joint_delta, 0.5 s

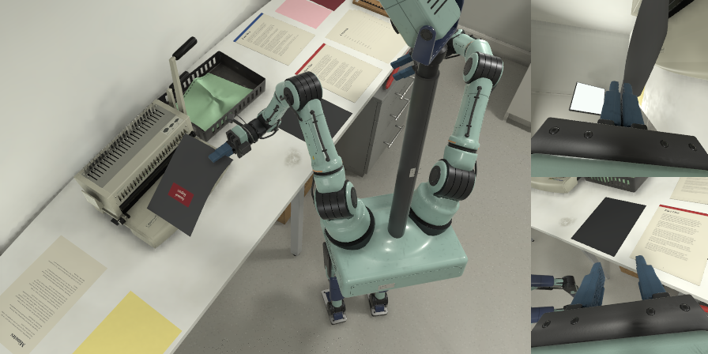R joints 11 32 -7 79 44 73 62, 463 -183 187, 14 81 -57, 98 -18 0, 47. L joints -19 31 -46 118 102 -84 63, 192 500 208, -48 87 -8, 0 -9 -100, 6. Torso joints 292. Camera -841 471 1585, 56 -7 -83, -18 -98 -4

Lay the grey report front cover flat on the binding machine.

L592542583459581646429494
